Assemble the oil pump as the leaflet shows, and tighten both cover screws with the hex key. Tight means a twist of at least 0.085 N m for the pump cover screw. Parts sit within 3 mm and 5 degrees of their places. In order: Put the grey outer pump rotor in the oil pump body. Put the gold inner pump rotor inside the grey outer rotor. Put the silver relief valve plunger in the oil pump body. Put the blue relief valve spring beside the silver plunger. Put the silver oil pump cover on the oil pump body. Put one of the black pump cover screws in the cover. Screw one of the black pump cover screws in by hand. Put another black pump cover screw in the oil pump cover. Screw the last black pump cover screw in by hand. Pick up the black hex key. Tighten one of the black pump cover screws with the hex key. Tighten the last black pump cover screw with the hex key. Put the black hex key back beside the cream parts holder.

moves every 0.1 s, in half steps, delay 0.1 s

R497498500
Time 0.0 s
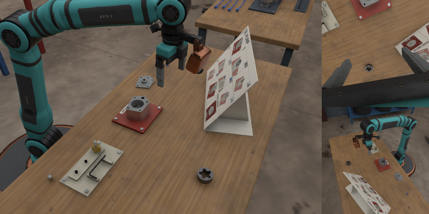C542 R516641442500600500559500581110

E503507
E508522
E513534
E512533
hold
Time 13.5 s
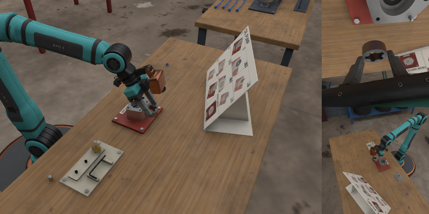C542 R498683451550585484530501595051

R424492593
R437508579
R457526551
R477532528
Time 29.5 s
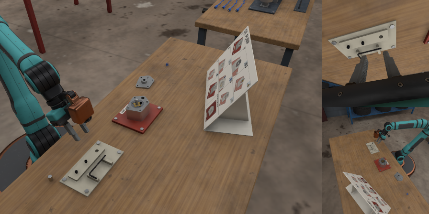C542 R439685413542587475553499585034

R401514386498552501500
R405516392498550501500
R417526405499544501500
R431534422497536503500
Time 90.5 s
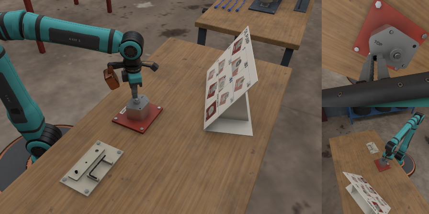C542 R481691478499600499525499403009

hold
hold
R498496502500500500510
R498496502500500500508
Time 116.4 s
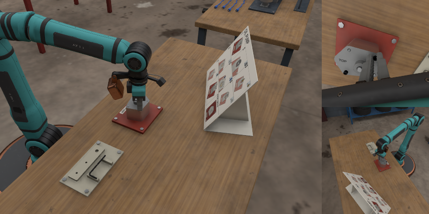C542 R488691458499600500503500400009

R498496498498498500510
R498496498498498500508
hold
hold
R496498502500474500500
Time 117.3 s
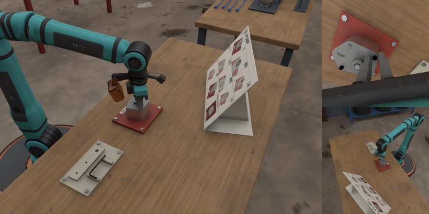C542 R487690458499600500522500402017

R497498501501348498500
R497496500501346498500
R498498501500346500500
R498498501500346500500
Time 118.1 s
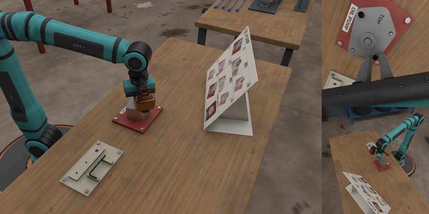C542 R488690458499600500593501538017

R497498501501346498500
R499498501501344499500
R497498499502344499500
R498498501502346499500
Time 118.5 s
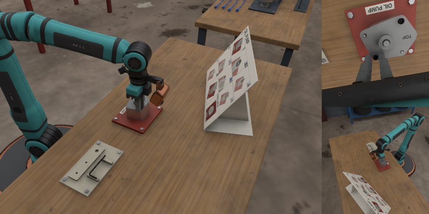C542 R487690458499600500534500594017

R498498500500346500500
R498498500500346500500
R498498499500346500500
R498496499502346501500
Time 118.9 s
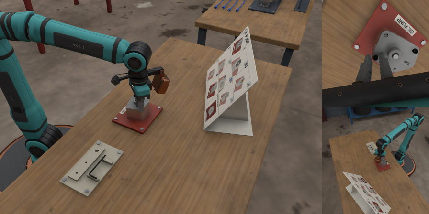C542 R488690458499600500463500593017

R497498500503346500500
R497498500503346500500
R498498501502346499500
R498498500500346500500
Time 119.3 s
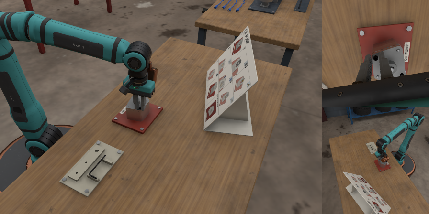C542 R487690458500600500403500525017

R498498500500346500500
R498498500500346500500
R498498499502346501500
R497496501502370501500
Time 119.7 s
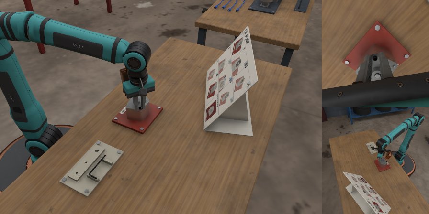C542 R487690458500600500417500445017

R499498501500414500500
hold
R498498501
hold
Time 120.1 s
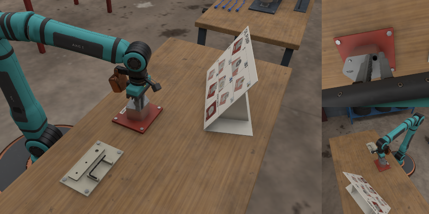C542 R487690458500600500460500408017

hold
R498498501500500500483
hold
hold
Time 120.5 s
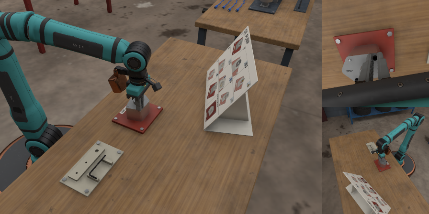C542 R488690458500600500461500408009

R497498499
R497498499500508500500
R497498499500546500500
R497498499500592500500
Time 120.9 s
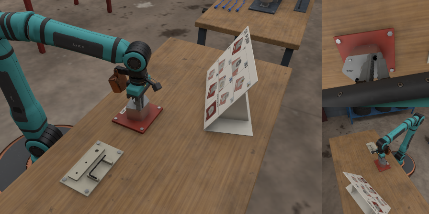C542 R488690458500600500460500409009

R497498499498630501500
R497498499498648501500
R499498499499654501500
R498498499498654499500
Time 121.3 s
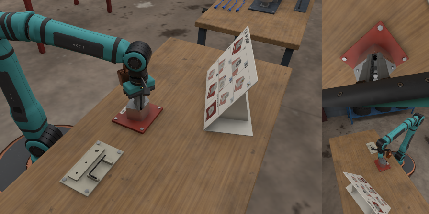C542 R487690458499600500418499443009

R498498499498654499500
R498498500498654498500
R498498500498654498500
R498498499498654499500
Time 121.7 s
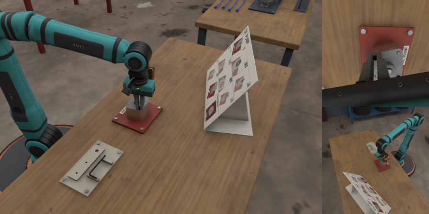C542 R487690458499600500406499533009

R497498499497654499500
R499496498499654498500
R498496499498656499500
R498496499498656499500
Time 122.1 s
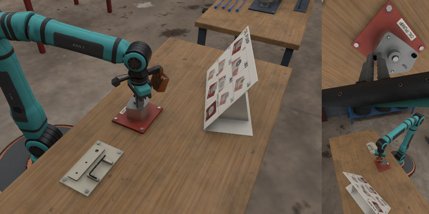C542 R487690458499600500461499592009

R498496499498654499500
R498496498498654500500
R500496498498654500500
R499496498498654501500
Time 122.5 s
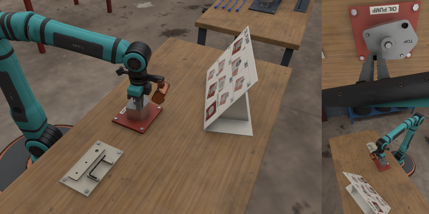C542 R487690458500600501542499591009

R499496498497654502500
R499496499497654500500
R498496499497654500500
R499496497497654501500
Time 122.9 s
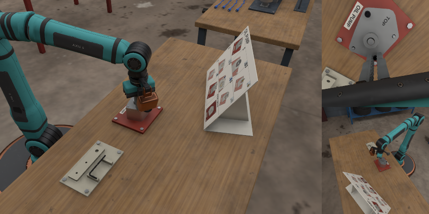C542 R487690458500600501595500530009

R498496498498654502500
R498496498498654502500
R498496498498656500500
R499496498498656501500
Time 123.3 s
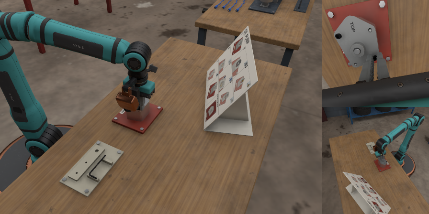C542 R487690458500600500586500449009

R499496498498654501500
R498496499499646502500
R498496499498608499500
hold
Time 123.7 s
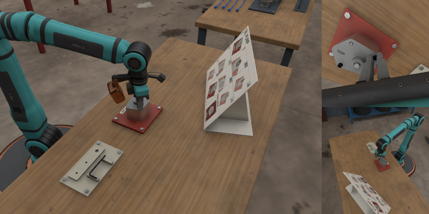C542 R487691458499600500522500402009

hold
R498496498500508500500
hold
R498496498500500500500
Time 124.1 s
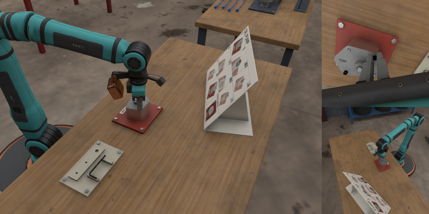C542 R487691458500600500503500400009

R498496498500498500510
R498496498500498500509
hold
hold
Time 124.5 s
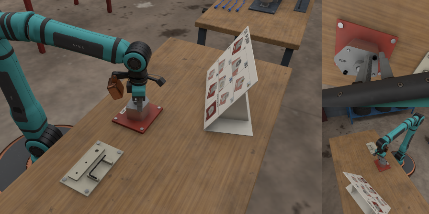C542 R488690458500600500503500400018

R498498502500474500500
R498498502500430500500
R498498500500386500500
R498498500500360498500
R498498499501350498500
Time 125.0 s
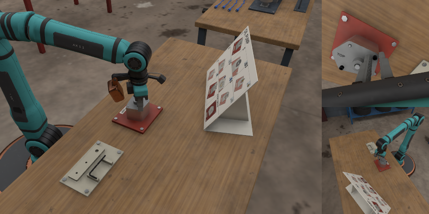C542 R488690458499600500521500402018

R497498501501348498500
R497498500500346500500
R498498501500346500500
R498496501500344500500
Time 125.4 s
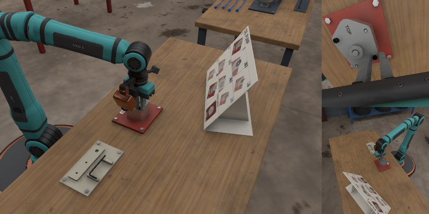C542 R488690458500600500590500456018

R498496500502346500500
R496496500502346498500
R498498500502346498500
R497498501501346498500
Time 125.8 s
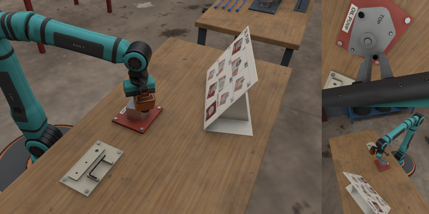C542 R488690458499600500596501528018

R497498501501346498500
R497498500501346499500
R497498499502346499500
R498498501500346500500
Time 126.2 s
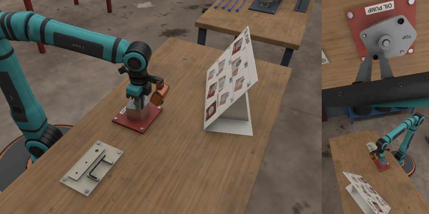C542 R487690458499600500535500594018

R498498500500346500500
R498498500500344500500
R498498499502344501500
R498498499503346499500
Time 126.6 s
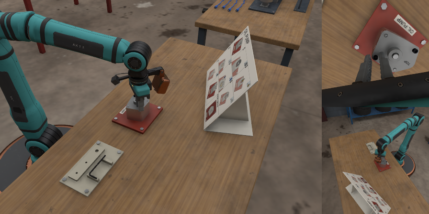C542 R487690458499600499454500589018

R497498500503346500500
R497498500502346499500
R498498501500346500500
R498498500500346500500
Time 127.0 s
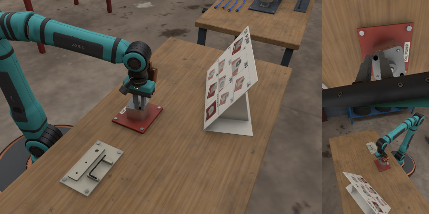C542 R487690458500600500403500525018

R498498500500346500500
R498498500500346500500
R498496499502346501500
R499498502500370500500
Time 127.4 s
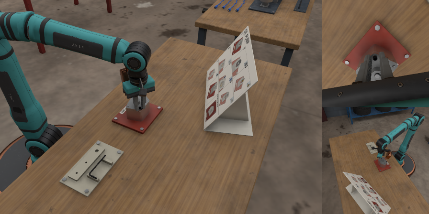C542 R487690458500600500417500445018

R499498501500414500500
R498498501
hold
hold
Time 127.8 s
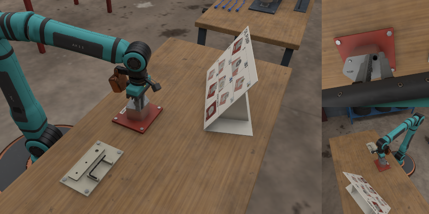C542 R487690458500600500458500409018

hold
R498498501500500500482
hold
hold
